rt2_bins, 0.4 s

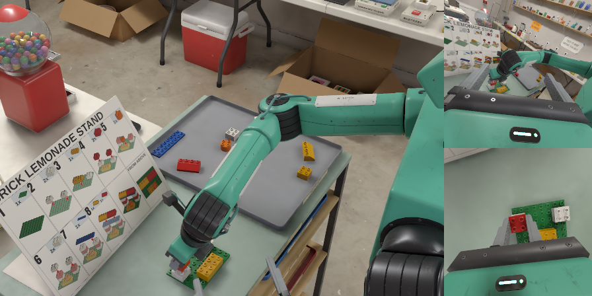R 535 182 64, 37 -3 -93, -11 -99 0, 30. L 326 342 328, 63 -77 -7, -75 -63 21, 110. Camera 118 803 1029, 34 -68 -65, -89 -46 1

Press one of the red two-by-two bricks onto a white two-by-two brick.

0 128 129 127 128 128 128 255 128 128 128 128 128 128 0
